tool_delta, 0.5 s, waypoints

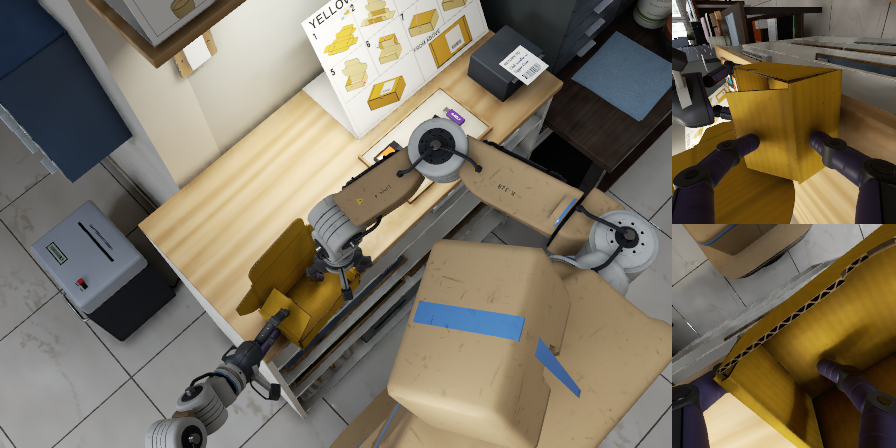R -80 1330 485, -5 100 8, -98 -3 -18, 60, tips 0 -39 146, 0 38 146. L -190 1278 366, 45 49 74, -38 86 -34, 44, tips 0 31 146, 0 -30 147. Base. Camera 1347, -6 91 41, 100 6 0

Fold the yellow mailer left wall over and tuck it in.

R500499510503500500523t500500500i500523502 L502504517442507502486t500494499i500509498 B500500500
